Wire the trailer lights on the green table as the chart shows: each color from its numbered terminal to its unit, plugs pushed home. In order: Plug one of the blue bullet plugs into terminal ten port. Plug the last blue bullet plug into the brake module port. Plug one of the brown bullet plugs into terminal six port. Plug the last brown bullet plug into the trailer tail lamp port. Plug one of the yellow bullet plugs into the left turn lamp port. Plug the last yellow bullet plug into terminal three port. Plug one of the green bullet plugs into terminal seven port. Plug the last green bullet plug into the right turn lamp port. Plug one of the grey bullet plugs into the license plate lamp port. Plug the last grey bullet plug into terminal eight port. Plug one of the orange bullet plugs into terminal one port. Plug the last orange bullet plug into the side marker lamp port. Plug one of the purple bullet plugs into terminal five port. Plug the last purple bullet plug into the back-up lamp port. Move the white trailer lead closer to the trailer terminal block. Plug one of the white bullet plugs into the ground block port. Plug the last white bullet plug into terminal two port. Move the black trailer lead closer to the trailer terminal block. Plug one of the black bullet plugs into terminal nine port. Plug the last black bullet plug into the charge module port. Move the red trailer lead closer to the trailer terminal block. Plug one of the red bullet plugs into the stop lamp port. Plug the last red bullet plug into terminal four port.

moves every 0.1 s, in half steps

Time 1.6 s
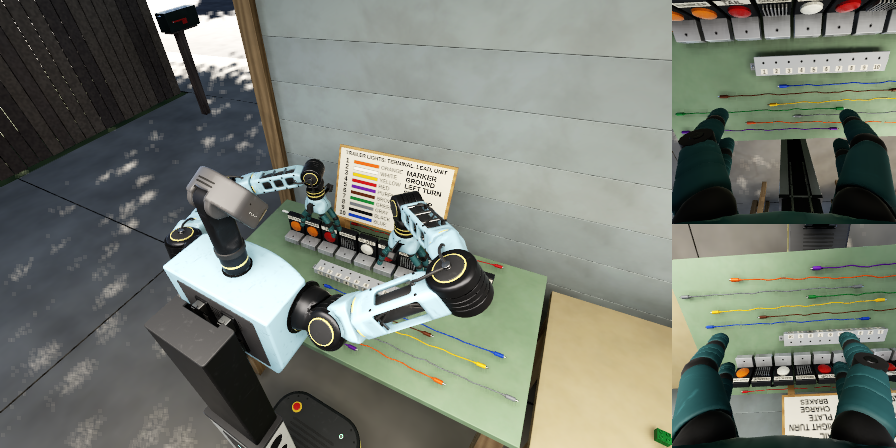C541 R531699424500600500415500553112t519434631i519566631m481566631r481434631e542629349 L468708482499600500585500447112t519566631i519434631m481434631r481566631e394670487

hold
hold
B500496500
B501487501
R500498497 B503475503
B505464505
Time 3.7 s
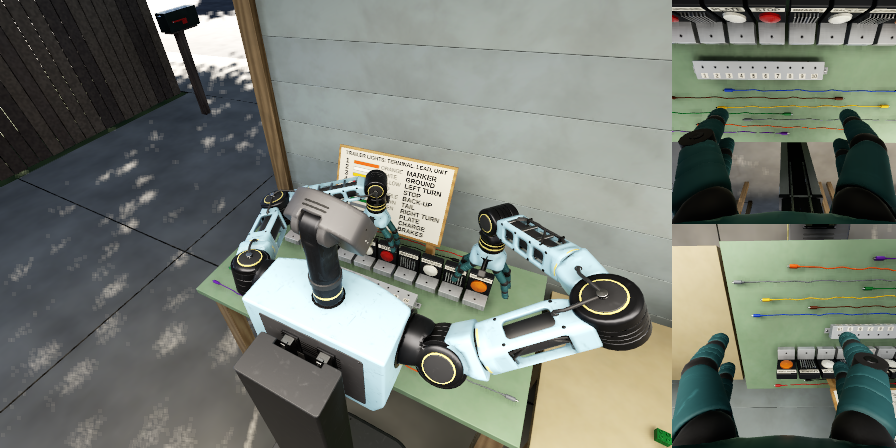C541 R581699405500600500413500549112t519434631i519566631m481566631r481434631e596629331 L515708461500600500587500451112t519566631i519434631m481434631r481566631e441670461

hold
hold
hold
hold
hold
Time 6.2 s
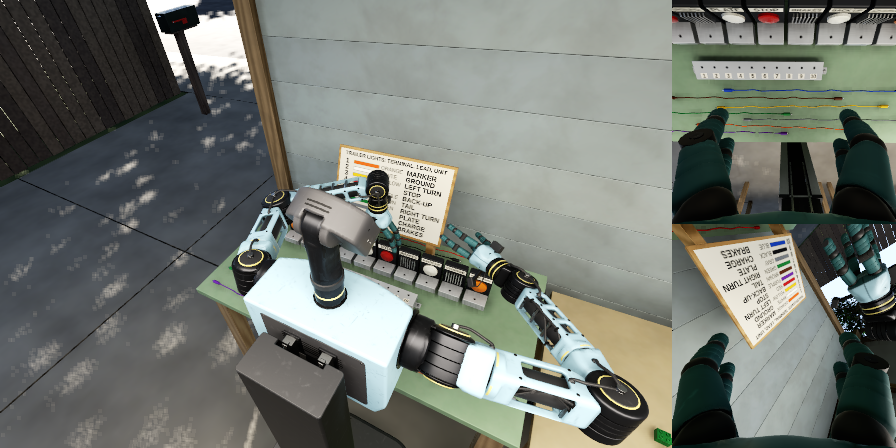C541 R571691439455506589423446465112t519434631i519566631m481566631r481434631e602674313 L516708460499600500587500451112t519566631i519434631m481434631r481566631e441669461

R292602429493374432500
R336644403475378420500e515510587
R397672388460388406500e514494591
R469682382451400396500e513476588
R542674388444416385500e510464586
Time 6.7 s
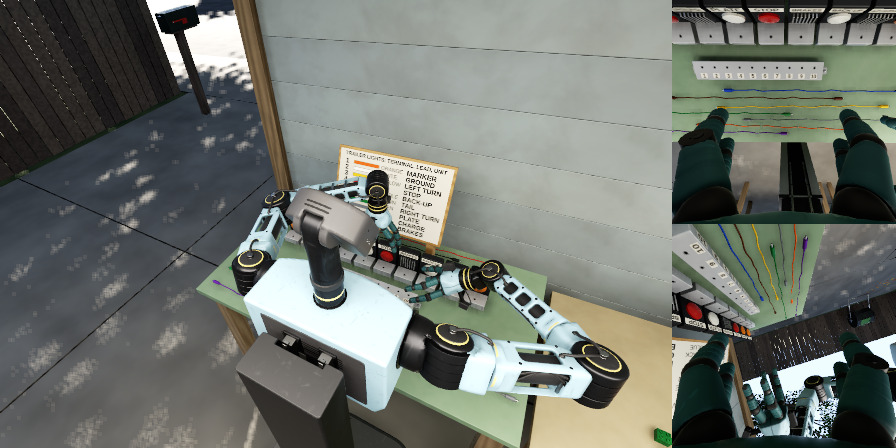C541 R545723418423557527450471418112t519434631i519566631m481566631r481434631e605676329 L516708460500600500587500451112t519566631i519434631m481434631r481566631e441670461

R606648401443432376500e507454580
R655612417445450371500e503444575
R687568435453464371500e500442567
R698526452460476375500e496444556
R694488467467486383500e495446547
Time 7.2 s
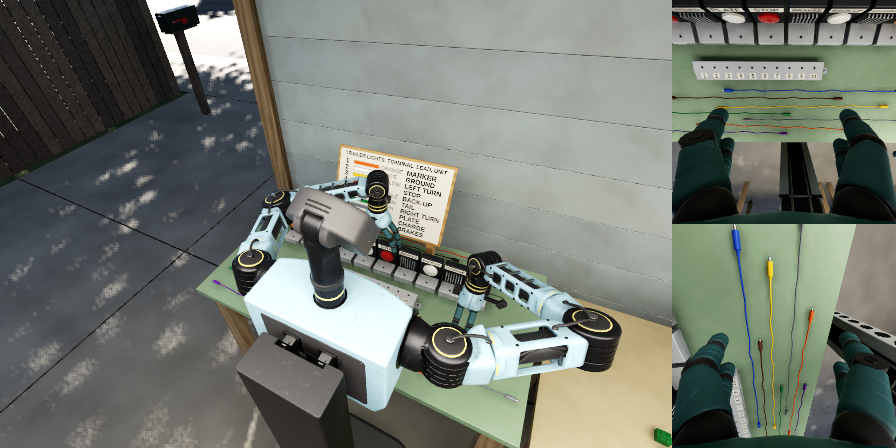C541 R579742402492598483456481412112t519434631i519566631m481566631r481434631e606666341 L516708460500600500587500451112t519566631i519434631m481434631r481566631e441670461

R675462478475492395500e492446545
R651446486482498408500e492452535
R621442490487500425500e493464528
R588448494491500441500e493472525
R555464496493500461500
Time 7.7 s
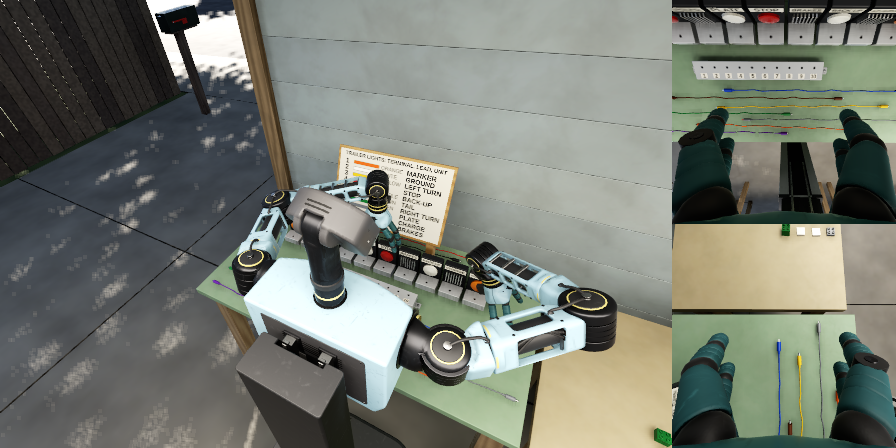C541 R607733399544585472451497413112t519434631i519566631m481566631r481434631e604658347 L516708460500600500587500451112t519566631i519434631m481434631r481566631e441669461

R528478497498500477500
hold
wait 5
R496498499
hold
hold
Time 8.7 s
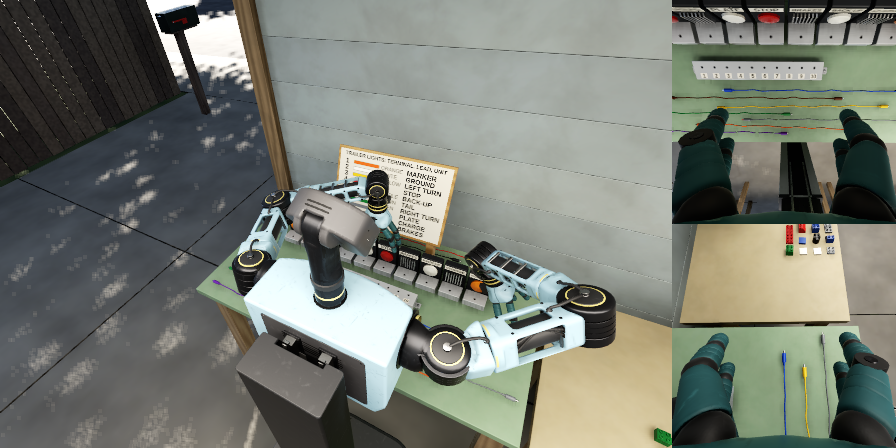C541 R610731399550582472451500413112t519434631i519566631m481566631r481434631e604656348 L516708460500600500587500451112t519566631i519434631m481434631r481566631e441670461

R497498497
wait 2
R497502497498500496500t500511500i500489500m500489500r500511500 L487506503507494501500t500489500i500511500m500511500r500489500e489492501
R496506499496500492500t500512500i500488500m500488500r500512500 L478516508516488500500t500488500i500512500m500512500r500488500e475482503
R494512501493500487500t500511500i500489500m500489500r500511500 L465526515526480500500t500489500i500511500m500511500r500488500
R492516501491500482500t500511499i500490499m500490499r500510499 L456534519533476501500t500489499i500511499m500511499r500489499
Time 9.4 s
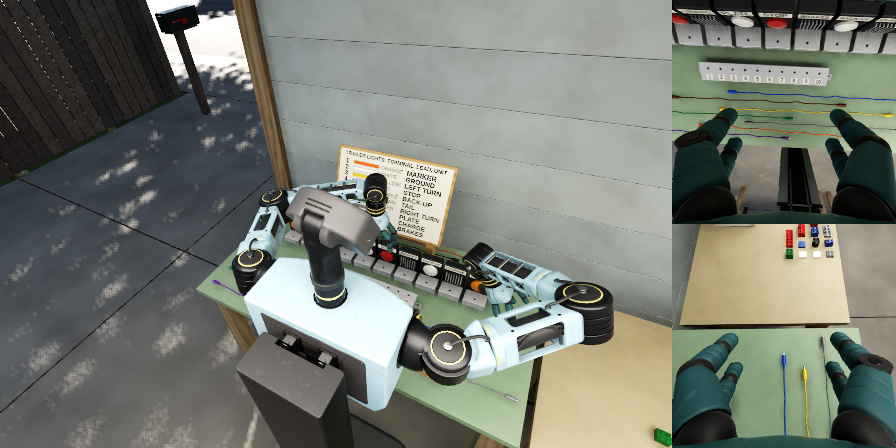C541 R609732399553580470451500413094t519445631i519555632m481555632r481445631e604656350 L514710462499600507589504455094t519555631i519444631m481444631r481555631e438668462

R492520501490500481500t500511500i500489500m500489500r500511500 L451540522537474502500t500489500i500511500m500511500r500489500
R492522501490500481500t500511500i500489500m500489500r500511500 L450542524539472503500t500488500i500511500m500511500r500489500
R493522502490500481500t500512500i500488500m500488500r500512500 L450542521540472502500t500488500i500512500m500512500r500488500
R493522502490500481500t500512500i500489500m500489500r500511500 L450542521540472502500t500488500i500512500m500512500r500488500
R493522502490500481500t500512500i500489500m500489500r500511500 L451542519540472502500t500488500i500511500m500511500r500488500
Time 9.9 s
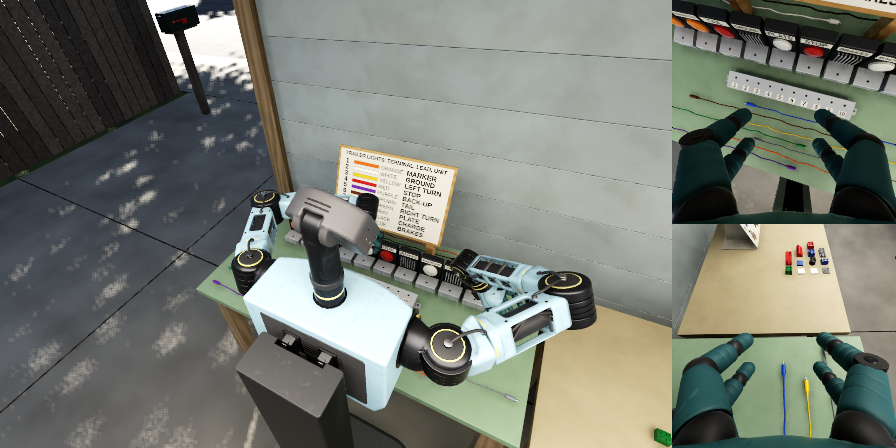C541 R608736400562569464450500413061t519462631i519540631m481540631r481460631e601659359 L504719467494594533596514476061t519537631i519460631m481460631r481540631e431669462

R492522501490500481500t500512500i500488500m500488500r500512500 L451542519539472503500t500488500i500512500m500512500r500488500
R492522501490500481500t500512500i500488500m500488500r500512500 L451542519539470503500t500488500i500512500m500512500r500488500
R493522499489498478500t500512500i500488500m500488500r500512500 L451542519540470502500t500488500i500512500m500512500r500488500
R494522501491498480500t500505500i500487500m500487500r500512500 L452542518540470502500t500495500i500513500m500513500r500488500e506510499
R494522501491498480500t500505500i500494500m500494500r500506500 L452544518540472502500t500495500i500506500m500506500r500494500e512498502
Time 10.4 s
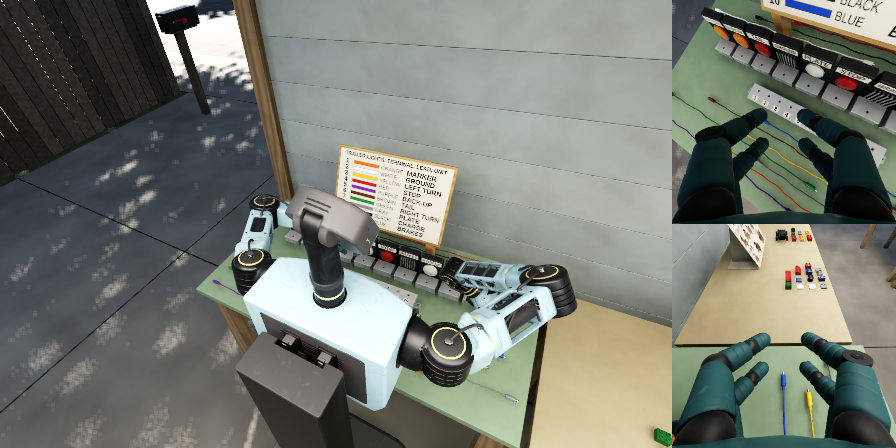C541 R608741400572557459451500413028t519479631i519524632m481524632r481476631e597664368 L493727472484582556598518502028t519520631i519477631m481477631r481523631e429673461

R493524502490500481500t500503500i500494500m500494500r500506500 L454544519540472502500i500506500m500506500r500495500e522494502
R493526499490500481500t500505499i500495498m500495498r500505498 L454544519539472503500t500492498i500509497m500509497r500491497e527498501
R492528501490500481500t500510496i500484494m500484494r500515494 L454544519539472503500t500499499i500502499m500502499r500498499e533500501
R493530499490500481500t500501500i500499500m500499500r500502500 L455548517539472503500t500501500r500499500e538506500
R493536502490500481500t500498501i500502501m500502501 L453550516540472502500t500502501i500498501m500498501r500502501e542512498
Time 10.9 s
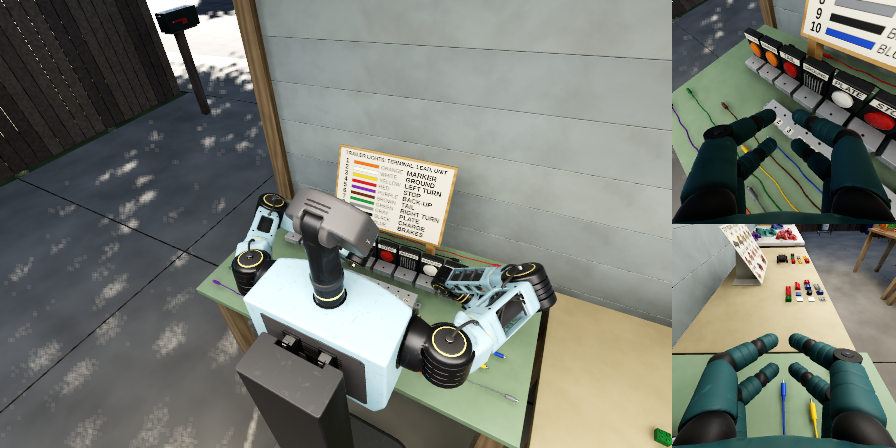C541 R607746400578543455450500413008t519487629i519511629m481511629r481488628e592670376 L484736477470563571595516526017t519517630i519484630m481484630r481516630e434672461

R494542501490500481500 L453552516540470502500t500501501e549516496
R494550501491498482500 L453554516540472502500e555522493
R494556501493498487500 L453558516540472502500e554530490
R496562499496498492500 L453568513540472502500
R496562499 L454578509537472502500
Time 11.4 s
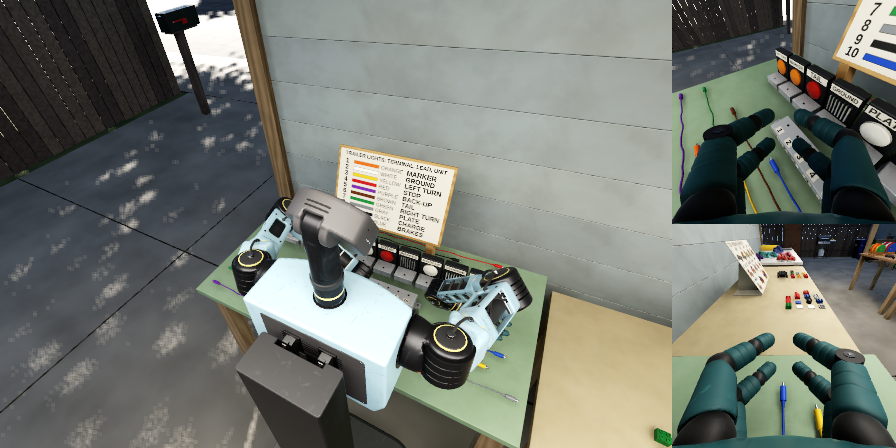C541 R606756401583531453450500413018t519483631i519517631m481517631r481483631e584682382 L474748481454541579587506548019t519518631i519482631m481483631r481517631e444677460

R497558497 L461592497526480500500
R497552497 L470598486516488500500
R500542497 L480588481
R500532497 L487570481
R500520497 L493542487
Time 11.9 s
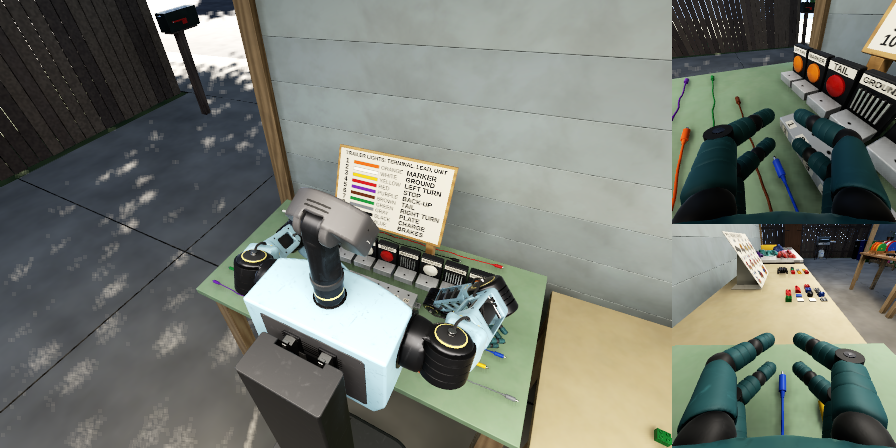C541 R606767401583531453451500413018t519483631i519517631m481517631r481483631e579690383 L468766480446530578582500557019t519518631i519483631m481483631r481517631e450692454

hold
hold
hold
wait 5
R501498498
hold
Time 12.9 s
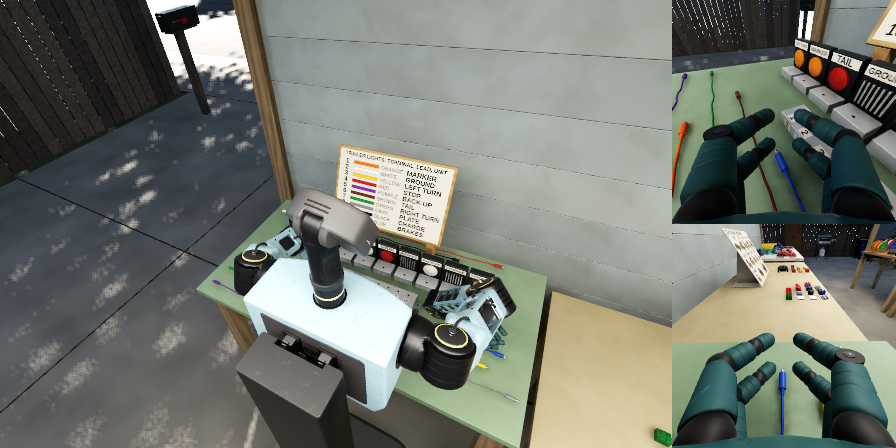C541 R606768401583531453451500413018t519483631i519517631m481517631r481483631e579691383 L468768479446531579582500557019t519518631i519483631m481483631r481517631e450694453

hold
L509510492
L520522485500502500500
L532538477
L540548473500504500500
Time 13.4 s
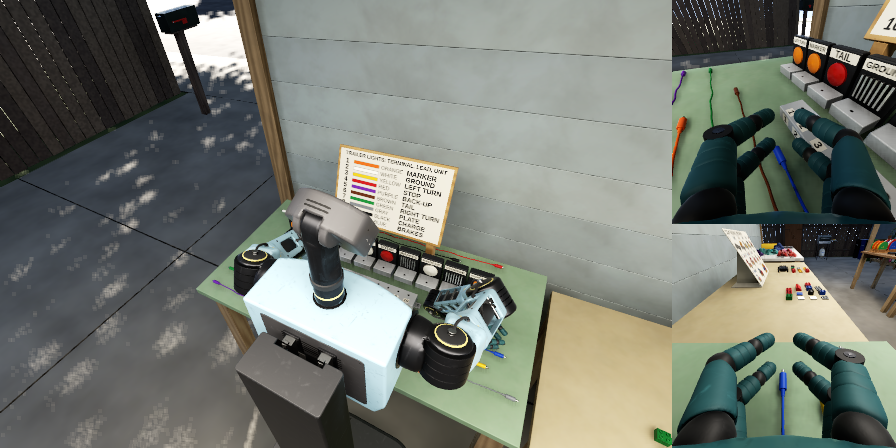C541 R606768401583531453451500413018t519483631i519517631m481517631r481483631e579690383 L470771477447531579583500556019t519518631i519482631m481483631r481517631e453697451

L536554475
L529556480
L516548487498502499500
L506540492
L500530497
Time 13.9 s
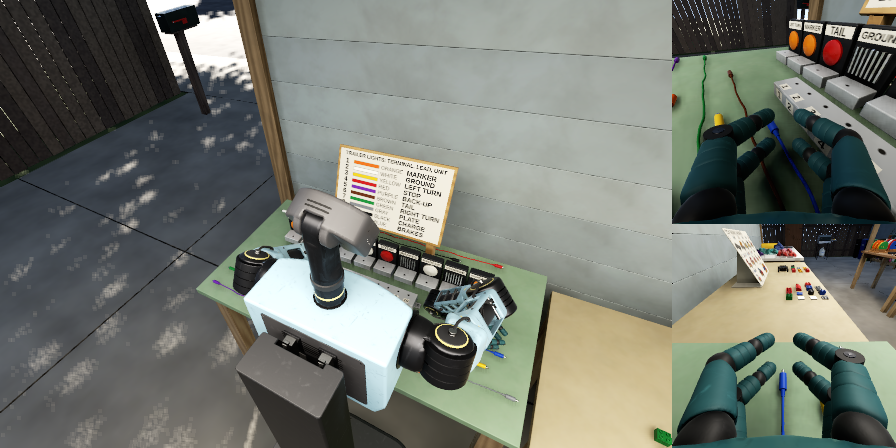C541 R606768401583531453451500413018t519483631i519517631m481517631r481483631e579690383 L476782474447531579583500555019t519518631i519483631m481483631r481517631e459705443

L498524496
L495514491
L490506481
L484502472
L481500466
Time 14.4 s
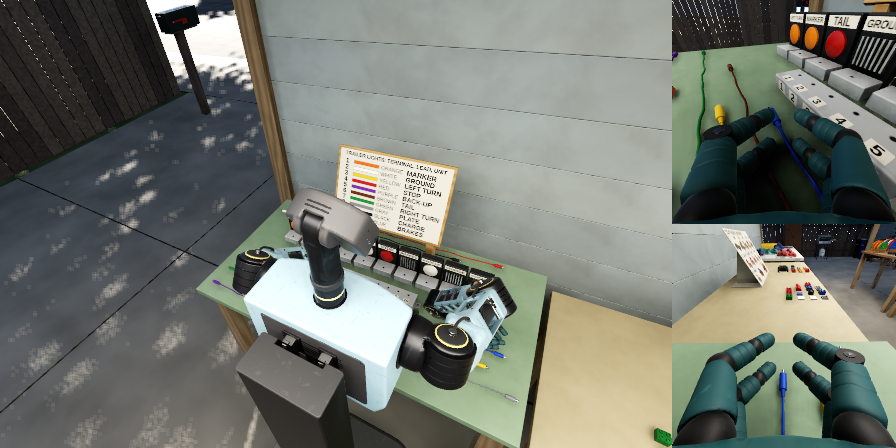C541 R606768401583531453451500413018t519483631i519517631m481517631r481483631e579691383 L475785472448531580584500555019t519518631i519483631m481483631r481517631e459707441

L481500469
R498500499 L485496475
R498506499 L486484489500494500500m500498501
R501512498500502500500 L487468503500488500500
R504520498 L484460520500476500500
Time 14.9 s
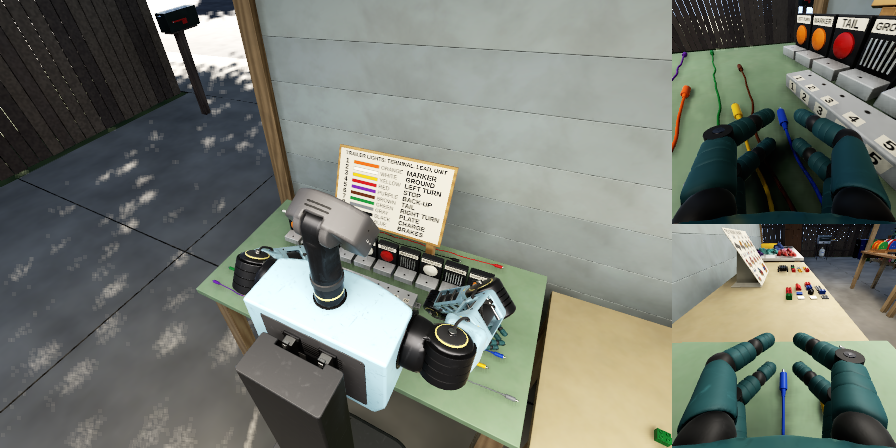C541 R606769401583531453451500413018t519483631i519517631m481517631r481483631e578691383 L472783468447532578583500556019t519518631i519483631m481483631r481517631e457706443

R508524499 L480462530502466501500
R508528499501502498500 L478470536502460501500
R508526499501502498500 L477476535502462501500
R504522498 L480480528500468500500m500500499
R503516500500502500500e489522488 L485484521500476500500
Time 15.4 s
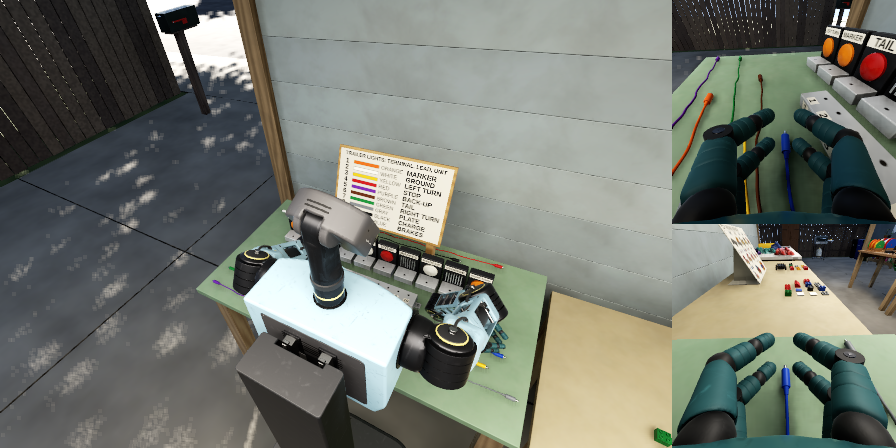C541 R608775401582530451449500414018t519483631i519517631m481517631r481483631e574696383 L467777474429531563566500575019t519518631i519483631m481482632r481517631e456703446

L491490511
hold
L497498500500498500500
R500498497
hold
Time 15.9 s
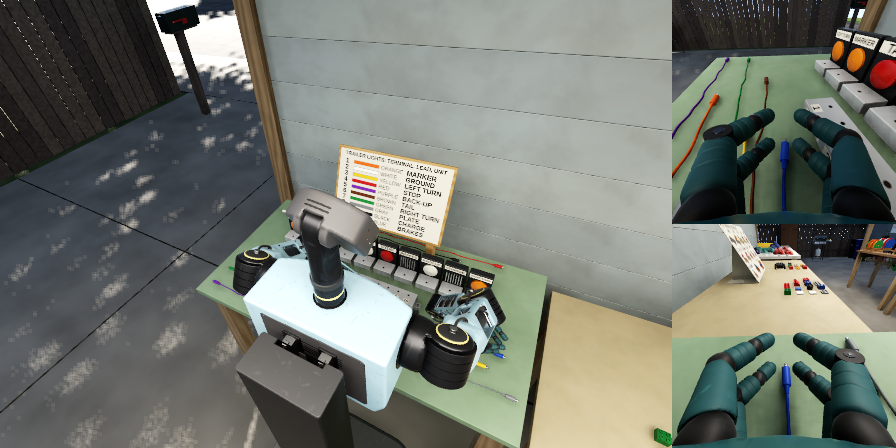C541 R608776401582530451448500414018t519483631i519517631m481517631r481483631e574699382 L466776476425531558562500579019t519518631i519483631m481482631r481517631e456703446

hold
R502518494502500501500 L497518500501504498500
R502536491 L495536503503506500500
R502548491502498501500e466546488 L495548503
R499546494e460548488 L496546502500504500500
